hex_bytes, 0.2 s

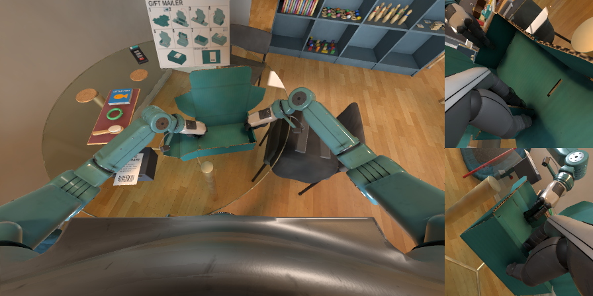R 119 514 371, -14 96 25, -98 -11 -14, 0, tips 15 39 124, 16 56 125, 6 45 66. L -104 545 356, -5 95 31, -98 1 -18, 0, tips 15 -39 123, 21 -50 125, 5 -51 124. Base. Head 0 62. Camera 564, 0 88 47, 100 0 0

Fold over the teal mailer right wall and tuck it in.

81280284E88C8027D7FF68008008008008008008018027E3800800800800800800FFF800800800800800800800800800800800800800800
